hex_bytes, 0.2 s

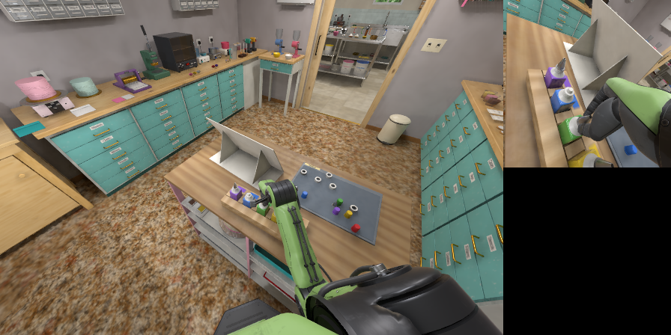R 51 585 379, 0 100 0, -18 0 98, 4, tips 16 33 124, 16 61 125, 7 44 66, -10 41 59. Base. Head -17 46. Camera 709, 0 72 70, 100 0 0

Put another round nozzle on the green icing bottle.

800800800800800800FFF7F37DA8037F881C7FF800800800800800800800800800800800
